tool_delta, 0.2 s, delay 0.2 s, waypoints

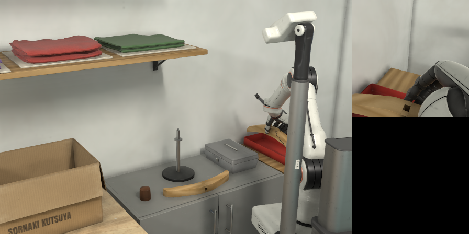R 504 829 2232, -20 86 47, 84 -9 53, 28, tips 22 39 177, 30 89 179, 6 88 178, -18 87 172, -39 86 155. Base. Camera 983, 0 32 95, 100 1 0

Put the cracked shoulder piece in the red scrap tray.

R492534513501501500485t501529491i499482494m501493498r500497499l501499500 B500500500
